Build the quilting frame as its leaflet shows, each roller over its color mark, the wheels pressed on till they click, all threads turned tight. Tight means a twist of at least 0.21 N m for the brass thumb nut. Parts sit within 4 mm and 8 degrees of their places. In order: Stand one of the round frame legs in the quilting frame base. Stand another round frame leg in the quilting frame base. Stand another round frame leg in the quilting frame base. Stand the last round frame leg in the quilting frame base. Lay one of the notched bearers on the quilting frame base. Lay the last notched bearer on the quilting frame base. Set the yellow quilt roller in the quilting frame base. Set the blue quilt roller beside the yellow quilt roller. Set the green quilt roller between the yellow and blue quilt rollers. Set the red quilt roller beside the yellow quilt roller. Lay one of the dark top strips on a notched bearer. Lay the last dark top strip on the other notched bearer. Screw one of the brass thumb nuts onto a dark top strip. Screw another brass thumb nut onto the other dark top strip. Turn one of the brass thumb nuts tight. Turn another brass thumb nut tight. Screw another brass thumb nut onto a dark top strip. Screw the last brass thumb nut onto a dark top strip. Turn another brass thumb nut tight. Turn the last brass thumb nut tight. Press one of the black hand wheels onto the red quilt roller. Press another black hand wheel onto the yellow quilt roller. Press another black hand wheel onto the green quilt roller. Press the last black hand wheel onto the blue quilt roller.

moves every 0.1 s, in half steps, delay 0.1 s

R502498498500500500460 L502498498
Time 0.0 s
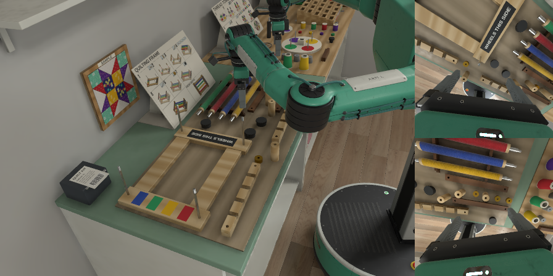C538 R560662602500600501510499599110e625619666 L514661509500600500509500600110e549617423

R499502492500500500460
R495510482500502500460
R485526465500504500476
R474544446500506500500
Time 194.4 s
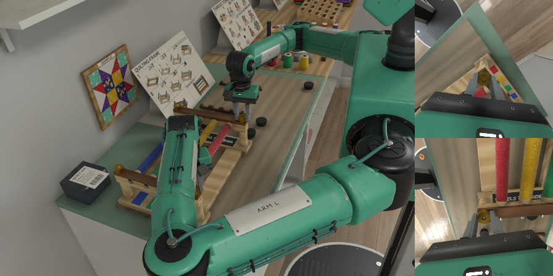C538 R514680505500600501408500539029e575637574 L472680422500600500403500475028e477623329

hold
R502500500500448500513 L502498500500450500513
R502500500500400500500 L502498500500400500500
R502500500500382500500 L502498500500382500500e500504500
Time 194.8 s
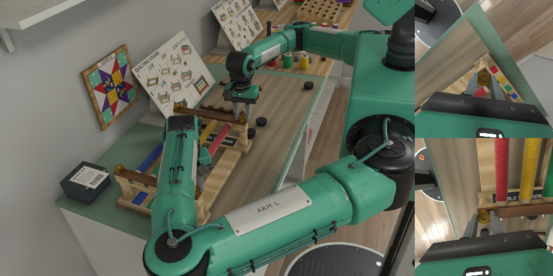C538 R514680505500600501404500527030e575637574 L472680422500600500407500463028e477623329

R502498500500382500500 L502498500500382500500
R502496500500380500500 L502498500500382500500e498498504
R502498500500382500500 L502500500500382500500
R502498500500382500500 L502498500500382500500
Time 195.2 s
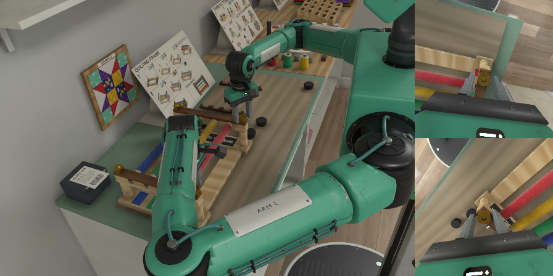C538 R514680505500600501419501441042e575635574 L472680422500600500471500404041e477623329

R502498500500382502500 L502498498500382500500
R502498498500382502500e498488500 L502498498500382500500e498500502
R502496500500382500500 L502498500500382500500
R502498500500382500500 L502498500500382500500
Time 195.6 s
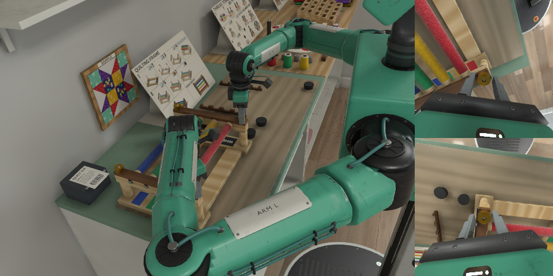C538 R514680505500600501495501400042e575634574 L472680422500600500556500417041e477624329

R500498500500380500500 L502500500500380500500
R502498500500382500500 L502498500500382500500e498498504
R502498498500380500500 L502498500500382500500
R502498498500382500500e498492500 L504498500500382500500
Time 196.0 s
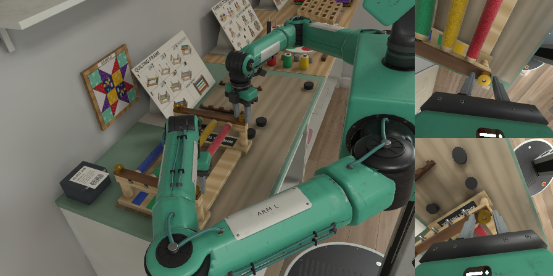C538 R514680505500600501575501434042e575632574 L472680422500600500600500493041e477625329

R502498500500382500500 L504498498500380498500
R502498500500382500500 L502498498500382500500
R502498500500382500500 L502500500500382500500
R502498500500382500500e496490500 L502498500500382500500e500504504
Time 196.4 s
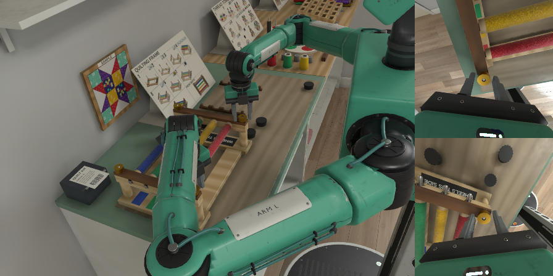C538 R514680505500600501599500517042e575631574 L472680422500600500568500573041e477626329

R502498500500380500500 L500498500500382500500
R502498498500380500500 L502498500500382500500
R502498498502382500500 L504498500500382500500e500504500
R502498500502380500500 L502498500500380500500
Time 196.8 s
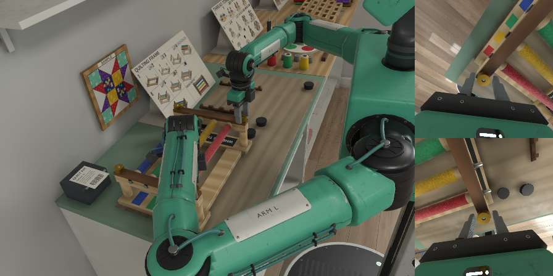C538 R514680505500600501548499587042e575629575 L472680422500600500486500599041e477627329

R502498500500398500460 L502498498500398500460
R502500500500480500500 L502500498500480500500e500502498
R502498500500570500500 L502498500500570502500
R502498500500612500500 L502498500500612502500
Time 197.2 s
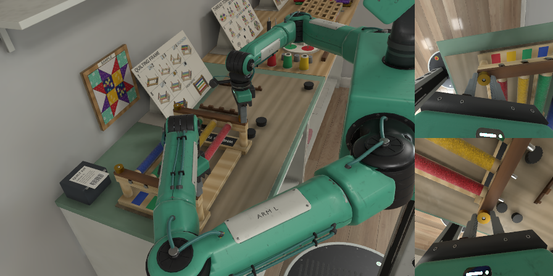C538 R514680505500600501491499600029e575629575 L472680422500600500433500575029e477627329

R502498500500620500500e498502500 L502498500502620500500e500492500
R502498500500620502500 L502498500502620500500
R502498500500620500500 L502498500500618500500
R502498500500618500500 L502498500500618500500
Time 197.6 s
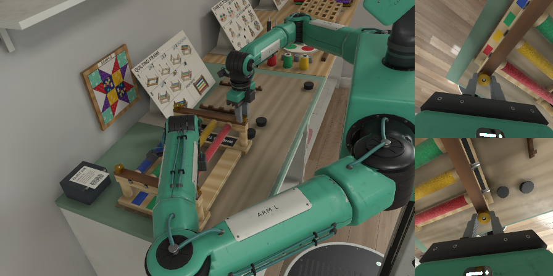C538 R514680505500600501571499571029e575629575 L472680422500600500514500599029e477626329

R502498500500618502500 L502498500500618500500e498494504
R502498500500620502500 L502498500500620500500
R502498500500618502500e498502498 L502500500500618500500
R502498500500618502500 L502500500500618500500
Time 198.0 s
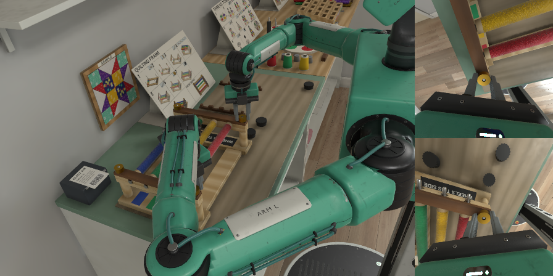C538 R514680505500600501599500489029e575632574 L472680422500600500586500551029e477625329

R502498500500618502500 L502500500500618500500e498494504
R500498500500620502500 L502500500500620500500
R500498500500618500500 L502500500500618500500
R500498500500618500500 L502500500500618500500
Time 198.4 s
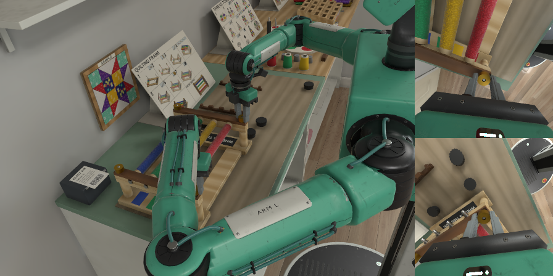C538 R514680505500600501554501416029e575633574 L472680422500600500594500465029e477624329

R500498500500618502500e498504498 L502500500500618500500e500494500
R500498500500620502500 L502500500500620500500
R502498500500618500500 L502500500500618500500
R502498500500620500500 L502500500500620500500
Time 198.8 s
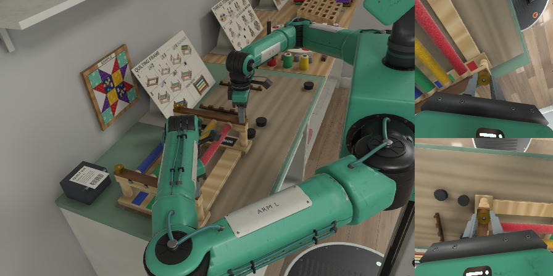C538 R514680505500600501468501405029e575634574 L472680422500600500531500405029e477624329

R502498500500618500500e498504498 L502500500500618500500e498496502
R502498500500620500500 L502500500500618500500
R502498500500620500500 L502500500500618500500
R502498500500620500500 L502500500500620500500e498494504
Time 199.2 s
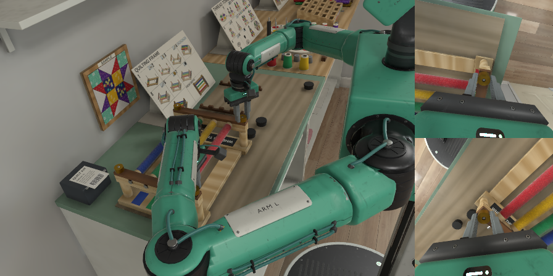C538 R514680505500600501406500466029e575636574 L472680422500600500446500416029e477623329

R502498500500608500500 L502500500500610500500
R502498500500568500500 L502500500500570500500
R502498500500526500500 L502500500500526500500
hold
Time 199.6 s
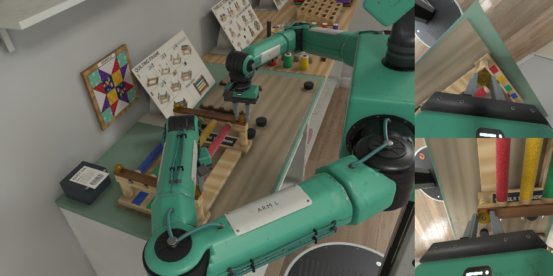C538 R514680505500600501407500538029e575638573 L472681422500600500403500475029e477622329

hold
R502498500500450500513 L502498500500450500512
R502498500500400500500e498490500 L502498500500400500500
R502498500500382500500 L502498500500380500500
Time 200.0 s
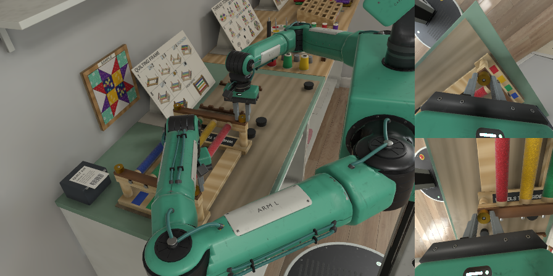C538 R514680505500600501404500527030e575638573 L472681422500600500407500464040e477623329

R502500500500382500500 L502498498500382500500
R502500500500384500500 L502500498500384500500e500504500
R502498500500382500500 L502498500500382500500
R502498500500382500500 L502498500500382500500
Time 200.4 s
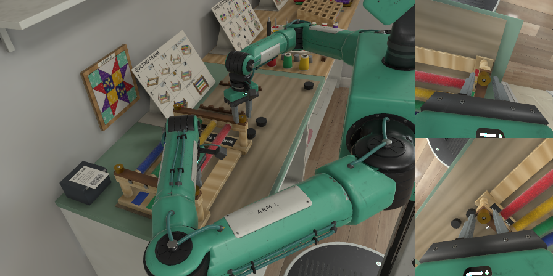C538 R514680505500600501418501442042e575636574 L472681422500600500470500405041e477624329

R502498500500382500500 L502498500500382500500e498500504
R502498500500382502500e498486502 L502498498500382500500
R502498500500382502500 L502498498500382500500
R502498498500382500500 L502498500500382500500
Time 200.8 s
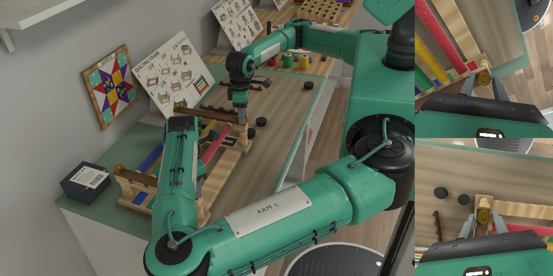C538 R514680505500600501494501400042e575634574 L472681422500600500555500417041e477624329

R502498498500382500500 L502498500500380500500e498502506
R502498500500384500500 L502498500500382498500
R502498500500382500500 L502498500500384500500
R502500500500382500500 L502500500500382500500e498504506
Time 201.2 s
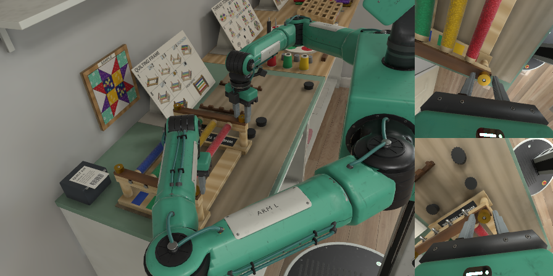C538 R514680505500600501574501432042e575632574 L472680422500600500600500491041e477625329

R502498500500384500500 L502498500500382500500
R502498500500382500500 L502498498500382500500
R502498498500382500500e496488500 L502498498500384500500e500504504
R502498498502382500500 L502500500500382500500
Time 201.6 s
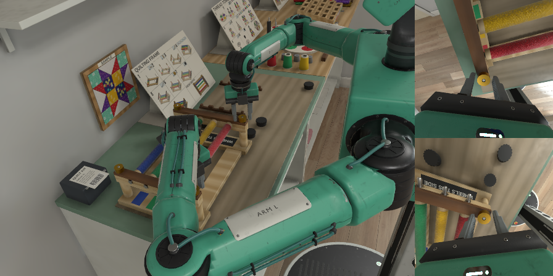C538 R514680505500600501599500515042e575631575 L472680422500600500570500572041e477626329

R502498500502382500500 L502498500500380500500
R502498500500382500500 L502498500500382500500e500506500
R502498500500382500500 L502498500500384500500
R502498498500384500500 L502498500500384500500e500504498
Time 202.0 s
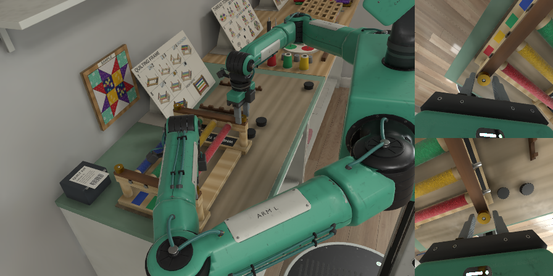C538 R514680505500600501550499587042e575629575 L472681422500600500487500599041e477627329

R502500498500382498500 L502500500500382500500
R502498500500380500500 L502498500500380500500e500504498
R502498500500390500500 L502498500500388500500
R502498500502434500500 L502498498500432502500
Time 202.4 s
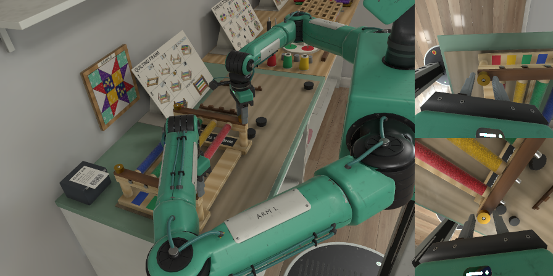C538 R514680505500600501464499593042e575628575 L472681422500600500415500552041e477628329

R502498498502476500500
hold
L502498500
L502498500500500500500
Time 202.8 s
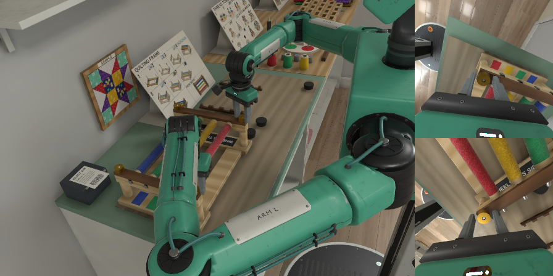C538 R514680505500600502438499578042e574628575 L472681422500600500403500525041e478628329

hold
R502500500500526500460 L502498500500526500460
R502500500498574500500 L502498500500574500500e498494500
R502498500500606502500e500506500 L502498500500606500500
R502498500500616502500 L502498500500616500500
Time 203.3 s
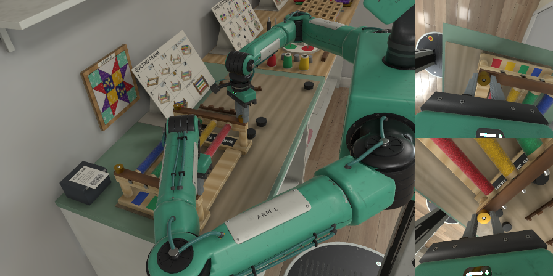C538 R514680505500600501460499592029e575628575 L472681422500600500413500549029e477628329

R502498500500618500500 L502498500500618500500
R502498500500618500500e498500500 L502498500500618500500
R502498500500618500500 L502498500500620500500e498492502
R502498500500620502500 L502498500500620500500
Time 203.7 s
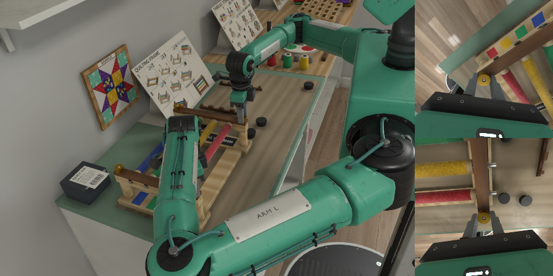C538 R514680505500600501545499589029e575629575 L472681422500600500482500598029e477627329

R502498500500620502500 L502498500500618500500
R502498500500618502500 L502498500500616500500
R502500500500618502500 L502498500500618500500e498494504
R502500500500616502500 L502498500500618500500
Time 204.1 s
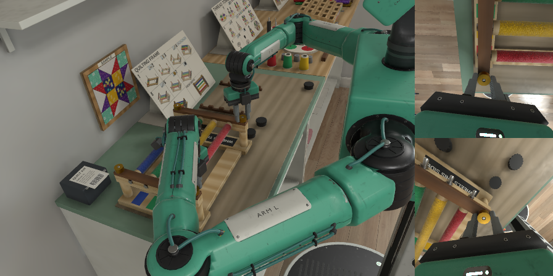C538 R514680505500600501598499520029e575630574 L472681422500600500565500576029e477626329

R502500500500618502500 L502498500500618500500
R502500500500618502500 L502498500500618500500e498494504
R500500500500618502500e500504500 L502498500500618500500
R500500500500618502500 L502498500500618500500
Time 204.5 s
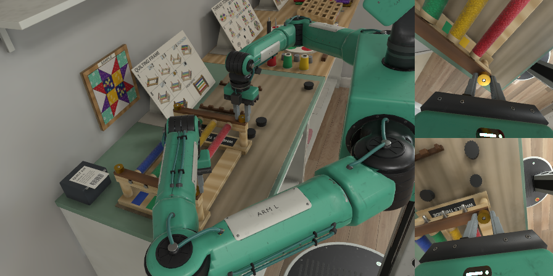C538 R514680505501600501578500437029e575632574 L472681422500600500600500497029e477625329

R500500500500618502500 L502498500500618500500
R500500500502618502500 L502498500500618500500
R500500500502618502500 L502498500500618500500e498492504
R500500500502618502500 L502498500500618500500
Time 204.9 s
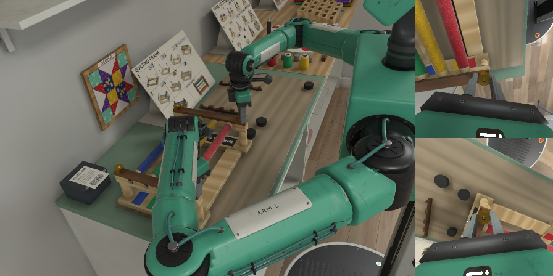C538 R514680505501600501499501400029e575634574 L472681422500600500560500420029e477625329

R500500500502618502500e498506498 L502498500500618500500
R500500500500618500500 L502498500500618500500
R502500500500618500500 L502498500500618500500
R502500502502620500500 L502498500500620500500
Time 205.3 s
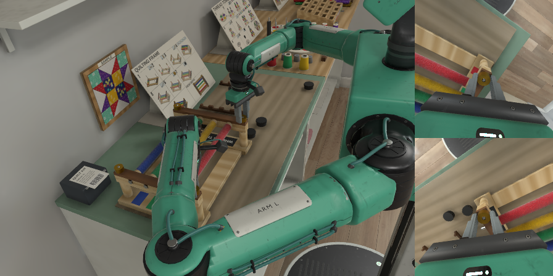C538 R514680505500600501422501437029e575636574 L472681422500600500476500403029e477623329

R502500502502618500500e498504498 L502498500500618500500e496494502
R502500500500618500500 L502498500500618500500
R502500500500592500500 L502498500500590500500
R502500500500544500500 L502498500500544500500
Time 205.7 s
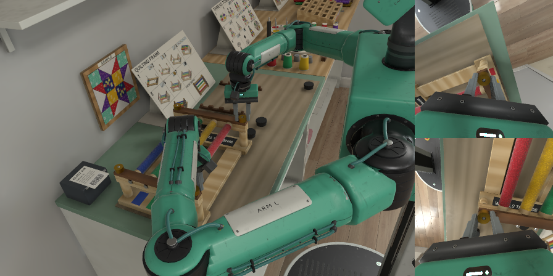C538 R514680505500600501402500522029e575637574 L472681422500600500409500458029e477623329

hold
hold
hold
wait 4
R502500502500452500512 L502498502500452500512
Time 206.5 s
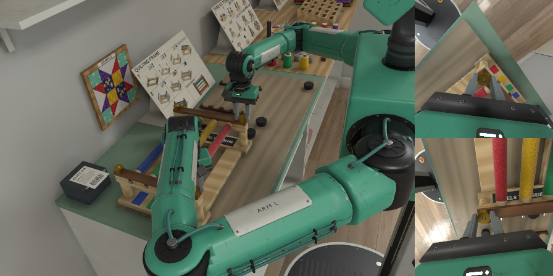C538 R514680505500600501408500540029e575638573 L472681422500600500403500476029e477623329

R502500502500402500500 L502498502500402500500e498502504
R502498500500382500500 L502498500500382500500
R502496498500384500500 L502498498500382500500e500502500
R502498498500382500500 L502498498500382500500
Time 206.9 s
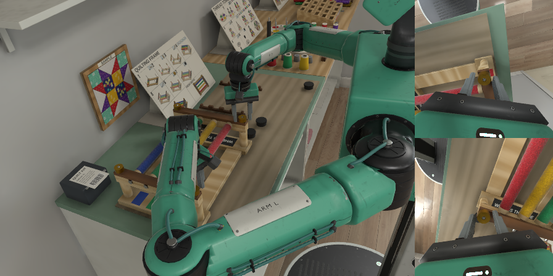C538 R514681505500600501401501483041e575637574 L472681422500600500432500427041e477623329

R502498498500382500500 L502498500500384500500
R502500500500382500500e498488502 L502498500500382500500e498502504
R502498500500384502500 L502498500500382500500
R502496500500382502500 L502498500500382500500
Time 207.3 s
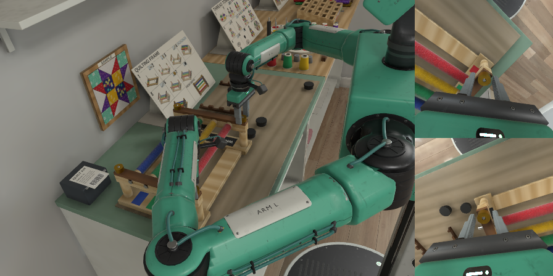C538 R514681505501600501451501413041e575635574 L472681422500600500514500401041e477624329

R502498500500382500500 L502498498500382500500e500502500
R502500500500382500500 L502498498500382500500
R502498500500382500500 L502498500500382500500
R502498500500380500500 L502500500500382500500e498504504
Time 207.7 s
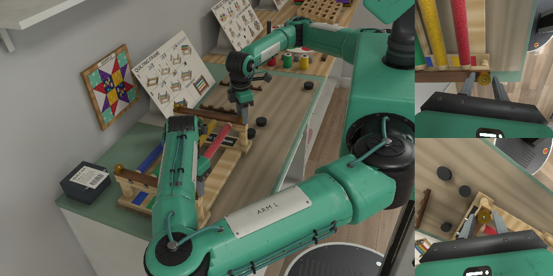C538 R514680505500600501537501407041e575633574 L472681422500600500586500449041e477624329

R500498500500380500500 L502498500500382500500
R502498500500384500500e496492498 L502498500500382498500
R502498498500384500500 L502498500500382498500
R502498498500382500500 L502498500500382500500
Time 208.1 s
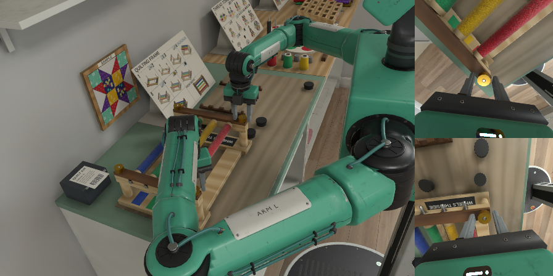C538 R514680505500600501596500471041e575632574 L472681422500600500594500535041e477625329

R502498498500382500500 L502498500500382500500e498498504
R502498500500382500500e498490500 L502498498500382500500
R502498500500384500500 L502498498500384500500
R502498500500382500500 L504498500500382500500
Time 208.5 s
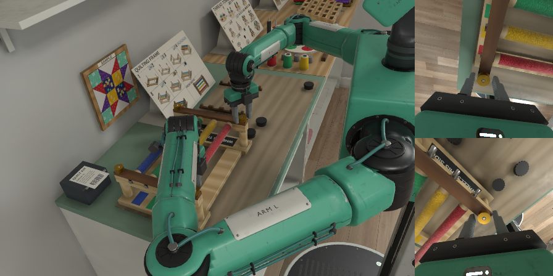C538 R514680505500600501583499556041e575630575 L472681422500600500532500595041e477625329

R502500500500382500500 L502500500500382500500
R502498500502382500500 L502498500500382500500
R502498498502382500500e494492498 L502498500500382500500
R502498498500380500500 L502498500500382500500
